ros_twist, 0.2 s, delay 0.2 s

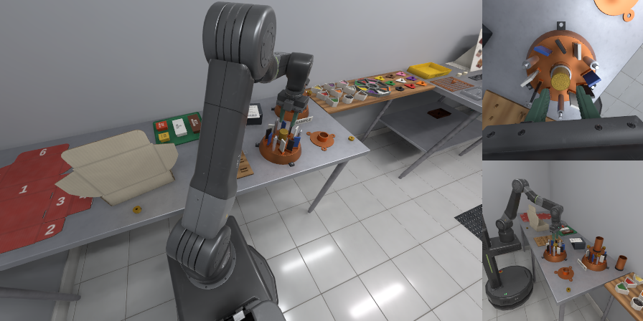R 373 -484 170, 0 0 -100, -87 -49 0, 42. Base. Head -26 49. Camera -99 -35 636, 58 -28 -76, -43 -90 0

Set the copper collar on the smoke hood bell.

twist: {linear: {x: -0.040, y: -0.263, z: -0.009}, angular: {x: 0.00, y: 0.00, z: 0.00}}
gripper: {position: 0.068}
cmd_vel: {linear: {x: 0.000, y: 0.000}, angular: {z: 0.00}}
head: {pan: 0.00, tilt: 0.00}
